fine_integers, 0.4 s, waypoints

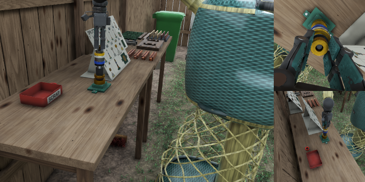R 586 217 1029, 1 0 -100, 58 -82 0, 29. Base. Camera -53 1209 1304, 36 -84 -40, -91 -42 6
58568,21718,102940,29925,9540,142,2868,0,0,0

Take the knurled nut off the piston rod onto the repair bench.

58621,21569,102724,22806,21551,9,1909,9,0,-1
